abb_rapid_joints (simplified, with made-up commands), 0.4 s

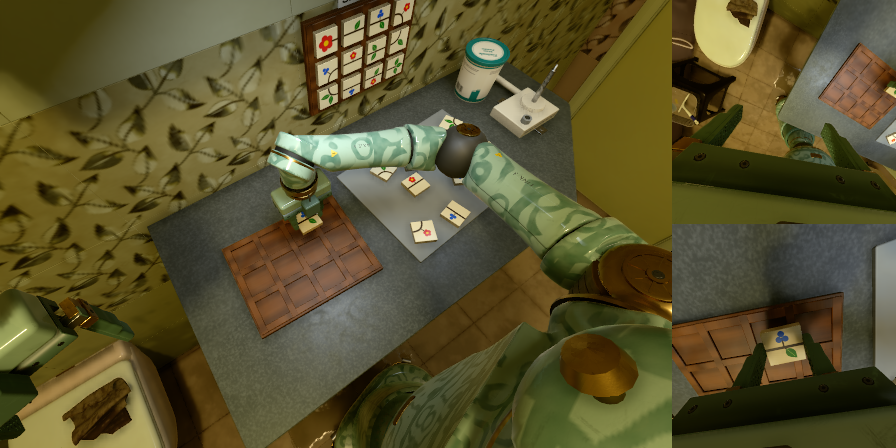R joints 83 28 -76 83 -144 118 28, 540 -152 54, 1 -2 -100, -25 -97 2, 51. L joints 135 43 -103 92 164 -128 95, 465 238 319, 0 0 -100, 0 -100 0, 110. Torso joints 341. Base. Camera 244 69 682, 33 -35 -88, -74 -67 -1
T_ROB_R: MoveAbsJ [82.6,27.8,-76.2,83.3,-144.1,118.2,28.1], v10, fine, tool0;
T_ROB_R: g_MoveTo 50.7;
T_ROB_L: MoveAbsJ [134.7,42.6,-103.2,92.1,163.7,-127.9,94.9], v10, fine, tool0;
T_ROB_L: g_MoveTo 110.0;
Set_torso [340.6];
Set_base [0.0,0.0,0.0];

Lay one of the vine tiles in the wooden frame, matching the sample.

T_ROB_R: MoveAbsJ [82.3,24.9,-76.1,80.1,-144.7,117.3,30.4], v50, fine, tool0;
T_ROB_R: g_MoveTo 48.0;
T_ROB_L: MoveAbsJ [134.7,42.6,-103.1,92.1,163.7,-127.8,94.9], v10, fine, tool0;
Set_base [-0.1,0.1,0.0];
